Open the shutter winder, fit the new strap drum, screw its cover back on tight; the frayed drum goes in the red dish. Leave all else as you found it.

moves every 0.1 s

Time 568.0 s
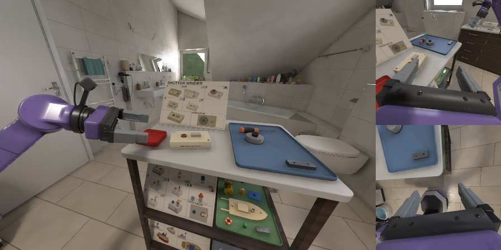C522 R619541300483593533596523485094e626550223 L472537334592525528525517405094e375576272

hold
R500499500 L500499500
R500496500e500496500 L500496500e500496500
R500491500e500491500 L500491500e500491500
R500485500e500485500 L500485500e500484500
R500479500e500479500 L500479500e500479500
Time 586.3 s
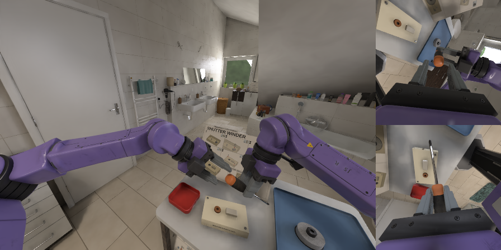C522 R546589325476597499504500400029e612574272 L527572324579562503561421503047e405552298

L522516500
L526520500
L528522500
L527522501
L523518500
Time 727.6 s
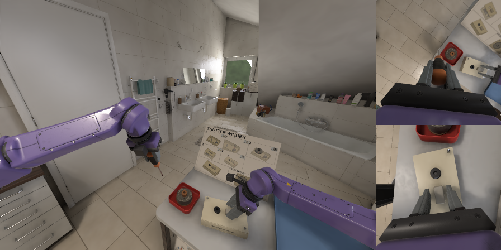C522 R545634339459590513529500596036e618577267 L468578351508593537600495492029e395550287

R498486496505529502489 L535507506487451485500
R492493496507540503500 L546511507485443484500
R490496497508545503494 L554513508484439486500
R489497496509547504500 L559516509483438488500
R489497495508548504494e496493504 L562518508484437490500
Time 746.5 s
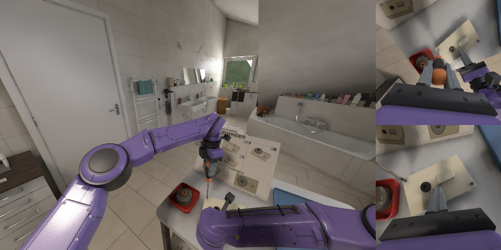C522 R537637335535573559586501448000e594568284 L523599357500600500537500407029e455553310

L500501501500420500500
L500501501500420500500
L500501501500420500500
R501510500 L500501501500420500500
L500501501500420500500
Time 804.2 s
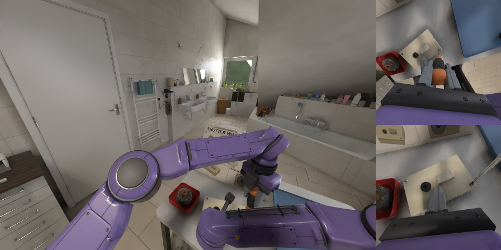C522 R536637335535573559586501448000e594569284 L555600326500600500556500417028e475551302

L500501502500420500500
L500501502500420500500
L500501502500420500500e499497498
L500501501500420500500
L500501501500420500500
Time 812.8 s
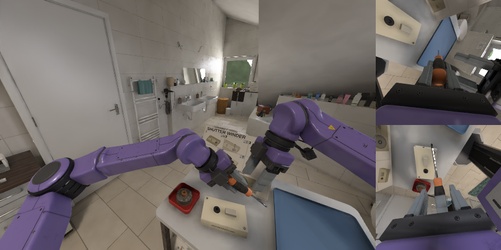C522 R549578325469595499504500400054e614562266 L541582324574567503567426502028e420565312

R492529500499500500496
R492527500
R493522499500500501500
R496513499
hold
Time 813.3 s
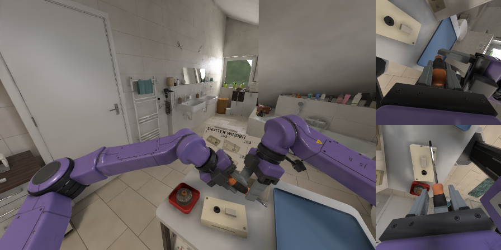C522 R546589325469595498504500400050e615567267 L541582324574567503567426502028e420565312

R499502500500500500500
R499500500
R499500500500500500460
R500499500500500500460
R500500499500500500460
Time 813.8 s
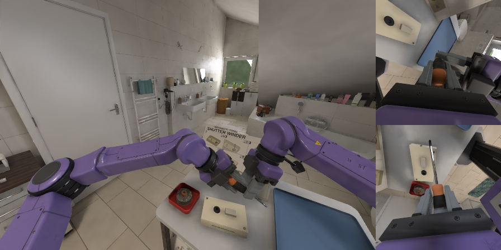C522 R546589325469595498505500400029e615567267 L541582324574567503567426502028e420565312

R501500499500500500490
R500500500500500500490 L500500499500499500500
R500500500500500500490
hold
hold
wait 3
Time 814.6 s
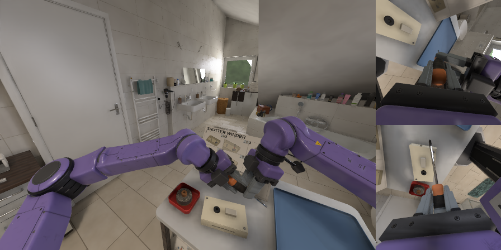C522 R546589325469595498505500400029e615567267 L541583324574567504567426503028e420565312

L499500500500500500521
hold
hold
hold
R504503500 L497497499
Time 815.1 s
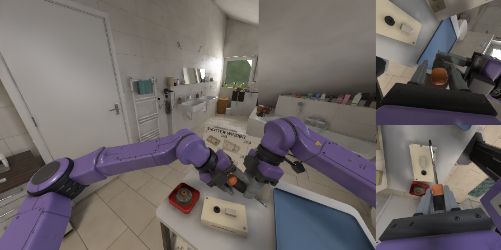C522 R546589325469595498504500400029e615567267 L541583324574568504567426503049e420565312

R511510500 L490491499
R524519501500501499500 L481483499502501502500
R537528503499501497500e516513485 L472477499505504505500
R550533505499503493500e516512484 L470477499510508509500
R560535509498504488500 L473483500515513514500
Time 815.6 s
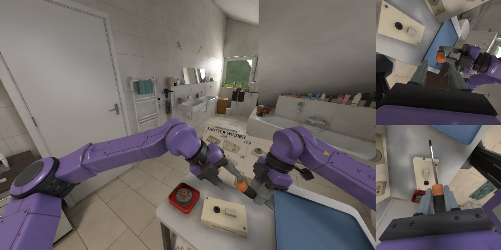C522 R556597326471596498503499400029e620571263 L534577324571570504570429497049e415562309

R566534511498506485500 L479490501519516517500
R568533513498506483500 L482495501520517520500
R569532513499506483500 L483496501521517520500
R569532513499506482500 L483496501521517521500
R569531513499506482500 L483495502522518520500
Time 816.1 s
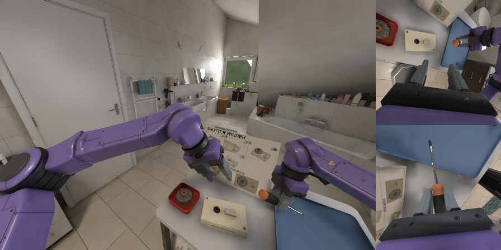C522 R583611331492600497495497400029e623572258 L526574324553584512581454463049e417553305

R569531513498507482500 L483494502522518520500
R569531513498507482500 L483494503521517519500
R569531513498507483500 L484495503519515518500
R569531513499506482500 L487495502516513516500
R569530513499506482500 L490497501512510512500
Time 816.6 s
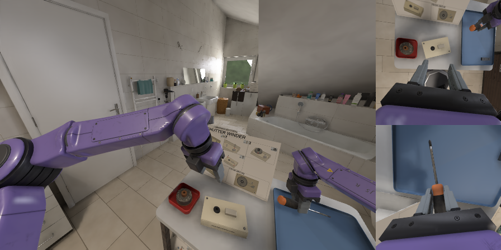C522 R613625337517598494484497401029e623573258 L519571325532591527576493435049e420543300

R566532512499506483500 L494497501508506508500
R560533511499506485500 L497499501504503504500
R546534509499504488500
R530535506 L499500500
R514532503500501495500
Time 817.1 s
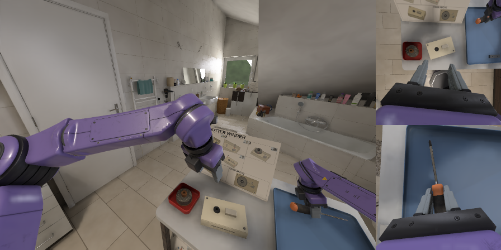C522 R633639341533594491477498403029e621578262 L518571326529591531573500432049e421541299

R505528501
R501519500
R500511500
hold
hold
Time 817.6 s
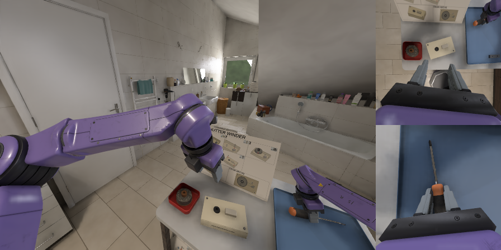C522 R634646341535593491477499403029e621581263 L517571325529591531573500432049e421541299

hold
hold
hold
R500500500500500500519
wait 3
R498496499
R494489498
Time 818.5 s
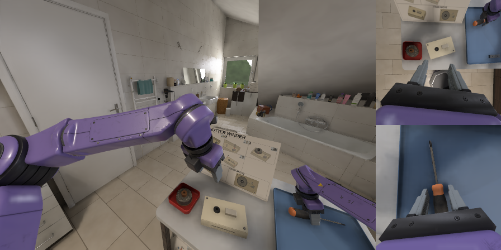C522 R634646341535593491477499403048e621581263 L517571325529591531573500432049e421541299

R489478496
R484468495
R480461494
R478459493e501483494
R480463493
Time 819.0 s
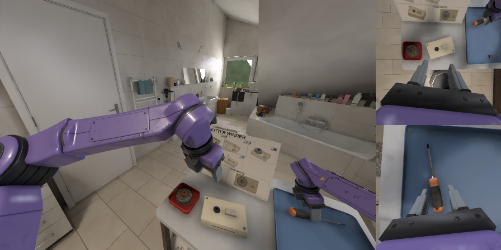C522 R628634339535593491477500403048e622575261 L517571326529591531573500432049e421541299

R484471495
R490481496
hold
hold
hold
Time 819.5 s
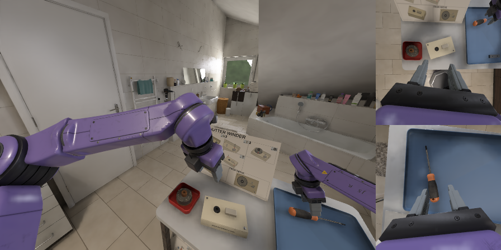C522 R624626338535593491477499403048e622572260 L517571325529591531573500432049e421541299

hold
hold
hold
hold
hold
